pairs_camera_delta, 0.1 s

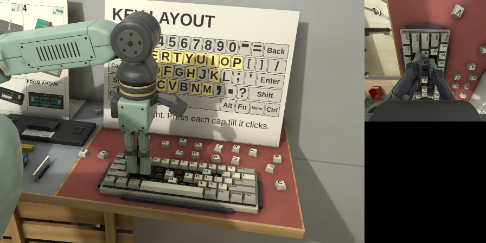R -81 77 709, -3 86 50, 14 -49 86, 14. Camera 474, 4 -86 -50

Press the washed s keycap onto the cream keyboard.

position x=+0 y=+1 z=+0 rotation rx=+0.0 ry=+0.0 rz=+0.1 grip=+15
